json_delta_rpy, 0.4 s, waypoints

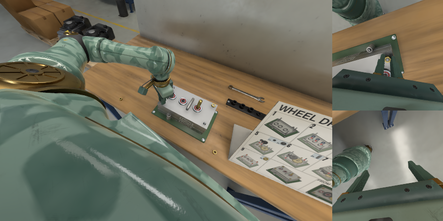R 120 -526 130, 0 -1 -100, 1 -100 1, 110. L 326 254 106, -1 0 -100, 37 93 0, 16. Base. Head 40 60. Camera 105 43 539, 38 32 -87, 64 -77 0

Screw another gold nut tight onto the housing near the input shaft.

{"right": {"position": {"x": 0.7, "y": -0.6, "z": -0.5}}, "left": {"position": {"x": 2.9, "y": -1.4, "z": -0.4}, "rotation": {"roll": -0.2, "pitch": -0.7, "yaw": -51.8}, "grip": 0.00}, "base": {"forward": 0.1, "left": 0.0, "turn_left": 0.0}}
